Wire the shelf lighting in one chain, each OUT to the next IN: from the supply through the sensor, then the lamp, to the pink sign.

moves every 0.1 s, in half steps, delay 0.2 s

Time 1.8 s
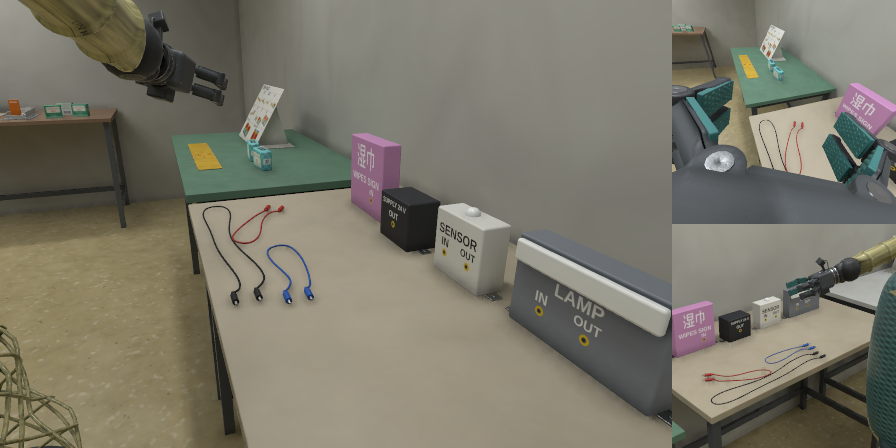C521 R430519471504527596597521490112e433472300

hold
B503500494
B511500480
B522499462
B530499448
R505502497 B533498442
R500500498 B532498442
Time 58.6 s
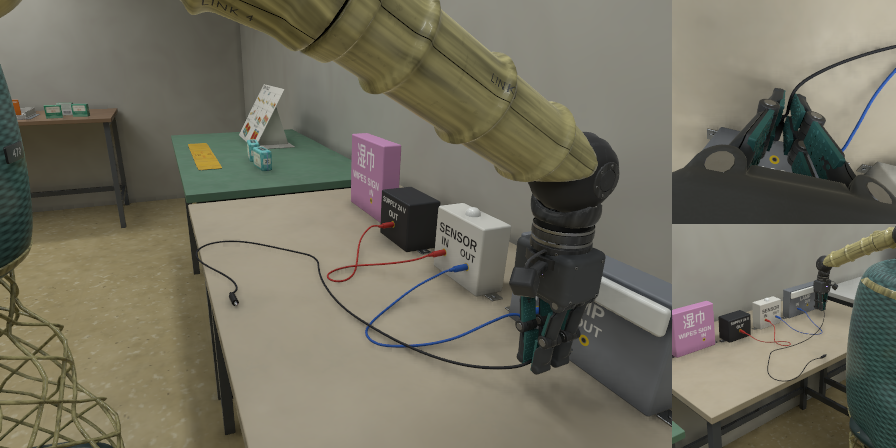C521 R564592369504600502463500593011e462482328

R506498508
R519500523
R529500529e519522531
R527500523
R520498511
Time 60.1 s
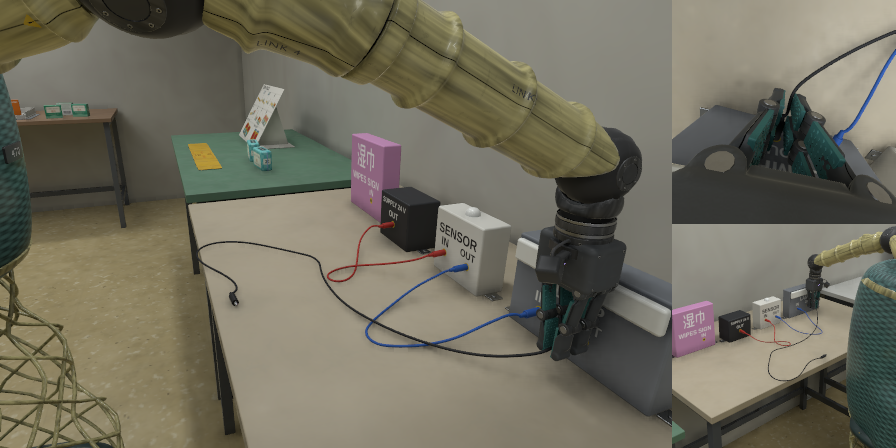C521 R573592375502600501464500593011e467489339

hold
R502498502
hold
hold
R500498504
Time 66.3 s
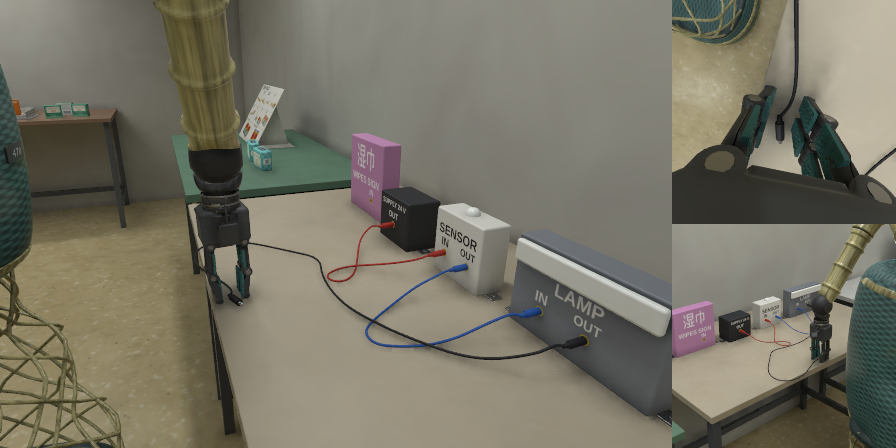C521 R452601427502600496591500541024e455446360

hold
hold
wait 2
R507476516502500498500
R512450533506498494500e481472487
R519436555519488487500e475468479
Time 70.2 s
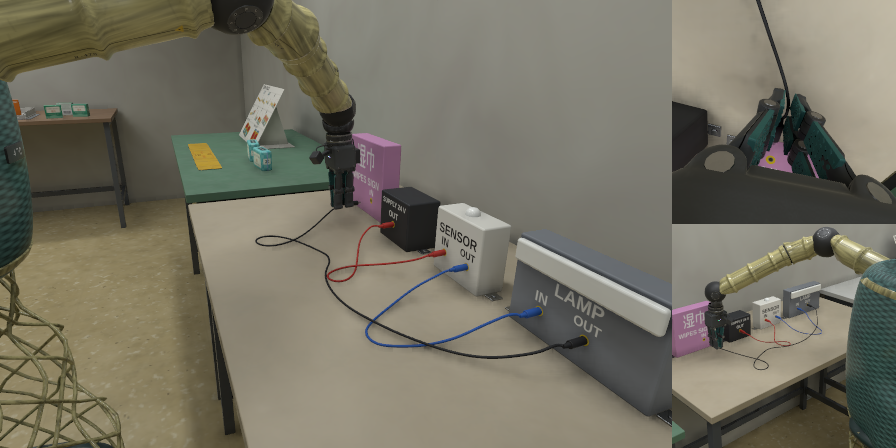C521 R504592526505600502464500593011e464485422

R533500518
R533502520
R523500513
R516498507502500494500
R514498505504500492500
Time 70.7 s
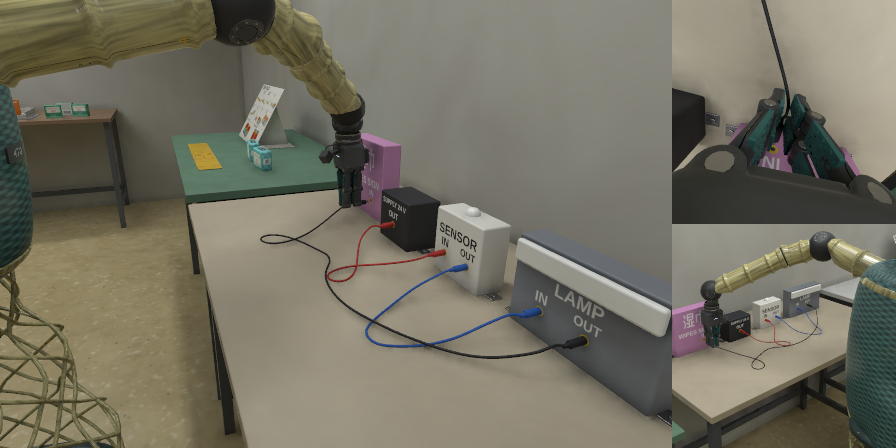C521 R510592529505600502464500593011e463488425

R516498505502500492500
R518496505
R520496505
R522496505502502496500
hold
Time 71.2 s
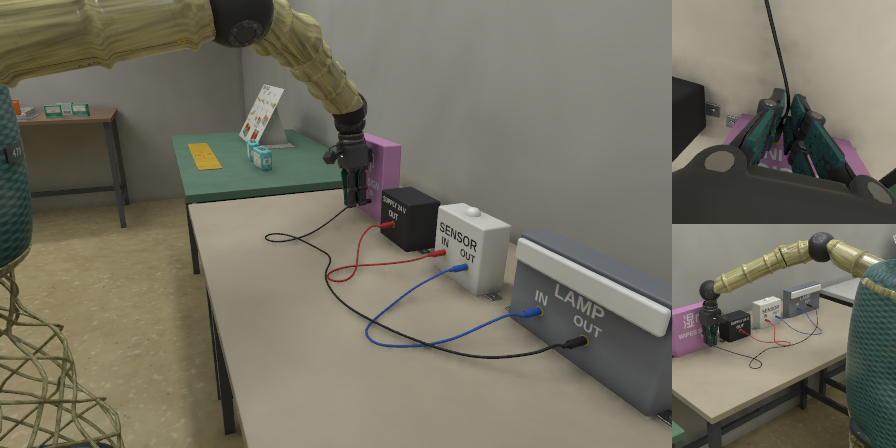C521 R513592530508600503464500593011e463489427

hold
R512498501
R506498498e502494492
R504498498
hold
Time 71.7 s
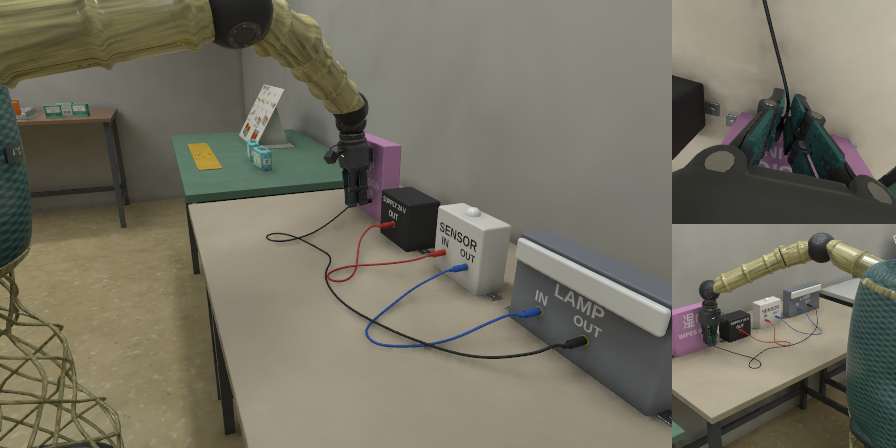C521 R513592531508600503464500593011e463490428

hold
R502498498
R500498496
hold
hold
R500498500500500500500
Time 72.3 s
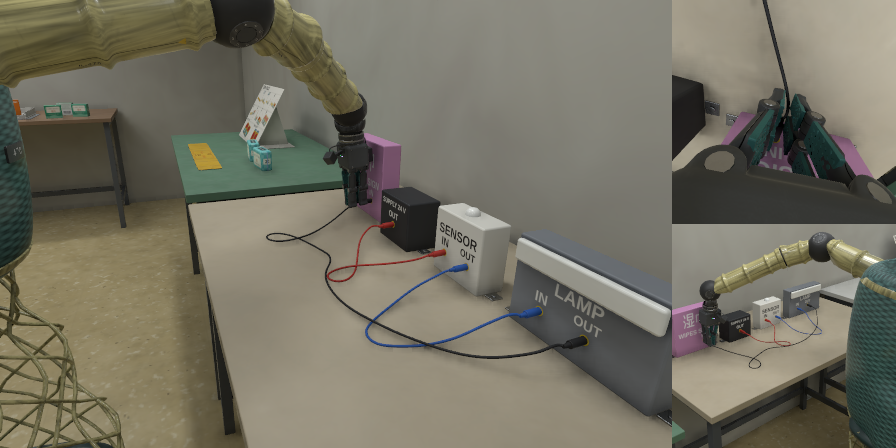C521 R513592531509599504464499593011e463489427

hold
hold
hold
R500500500500500500517
hold
hold
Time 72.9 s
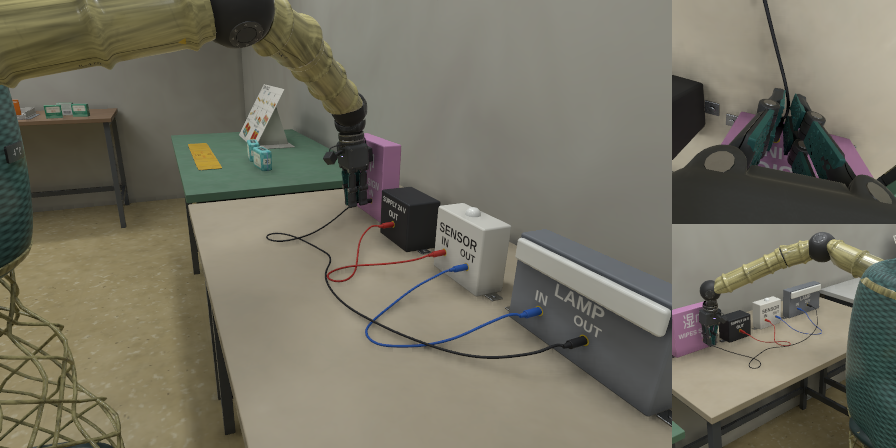C521 R513592531509599504464499593011e463489427

R498498500
R492490498502500496500
R478472491506502492500
R467456484513500487500
R459446484525500477500e493404438
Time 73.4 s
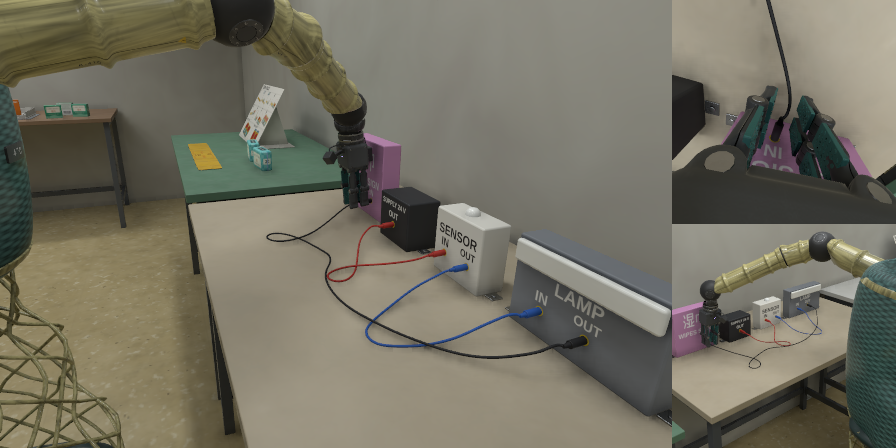C521 R512592531510599505464499593028e463488426

R447442482531498475540e483390435
R431434475527498483540e469384444
R417428470518498491540e460390454
R407432468510498496540e458402458
R409438466508500498540e456412466
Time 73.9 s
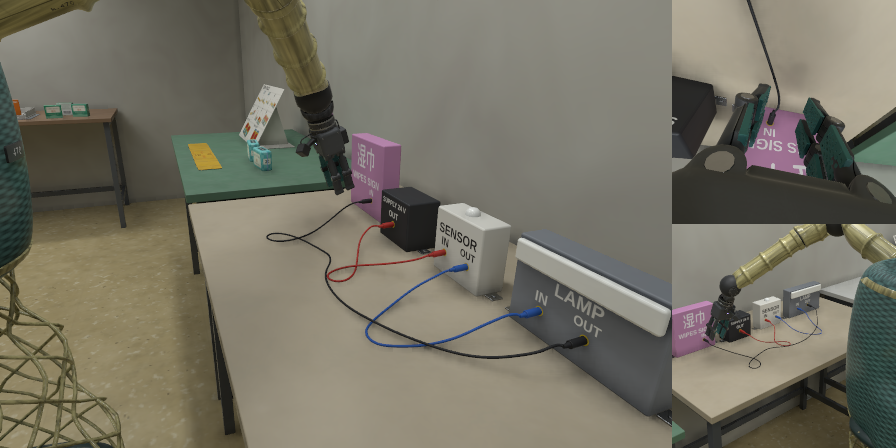C521 R500578525527593525462486592056e459461412

R415448468510500494500e447412477
R425460474510500492500e447422487
R441472479508500494500e458444492
R461484486
R484494493500500500500
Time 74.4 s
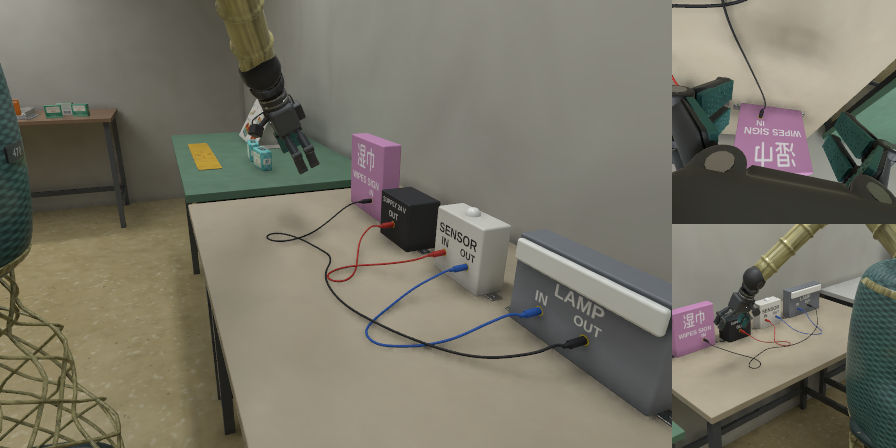C521 R476562516533588535461479589112e445436405

hold
hold
hold
hold
hold
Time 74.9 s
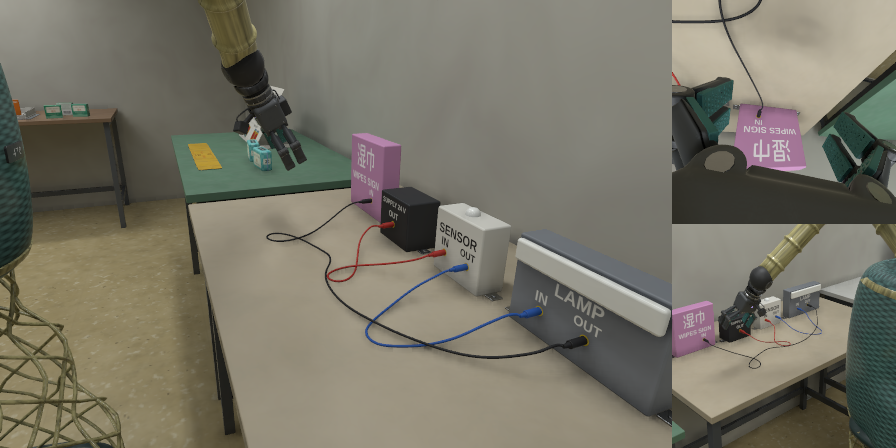C521 R471560514534587537461478589112e441431404

hold
hold
hold
hold
hold
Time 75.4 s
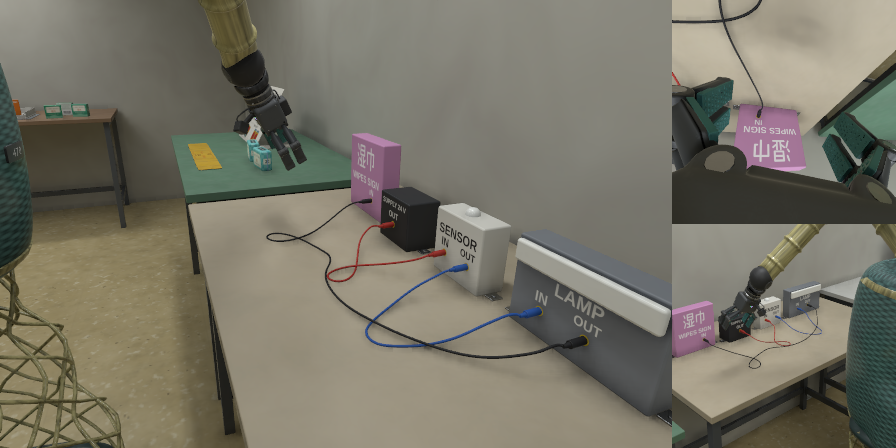C521 R471560514534587537461478589112e441431404

hold
hold
hold
hold
hold
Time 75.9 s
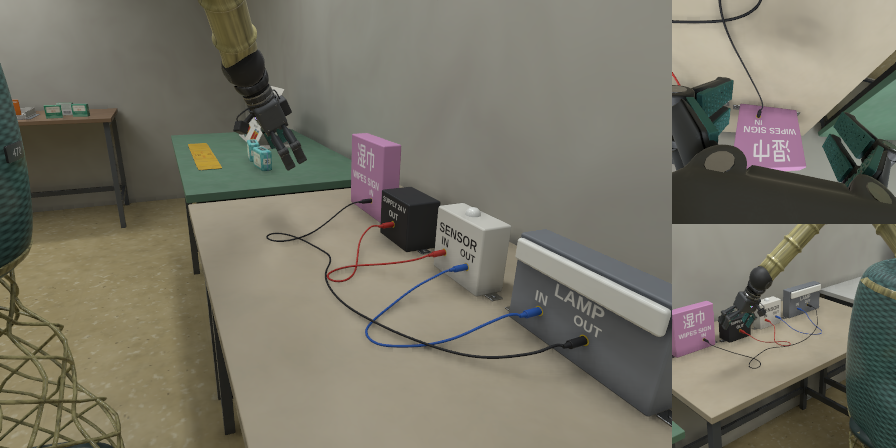C521 R471560514534587537461478589112e441431404

done
